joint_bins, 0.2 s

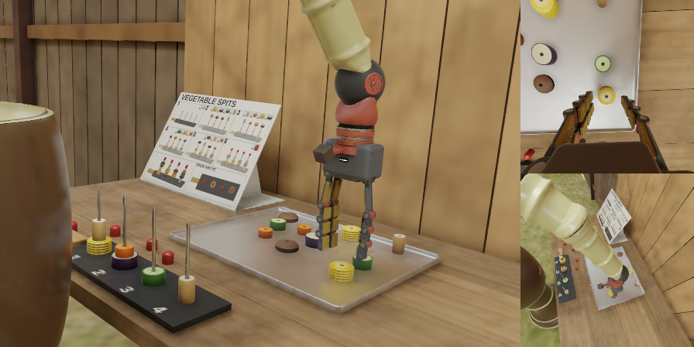R joints 24 38 38 72 0 32 -23, 602 -255 70, 0 0 -100, -1 -100 0, 58. Torso joints 377. Base. Camera -137 -728 372, 72 66 -21, 69 -73 5

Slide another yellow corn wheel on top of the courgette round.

128 131 128 126 128 126 128 112 128 128 128 128
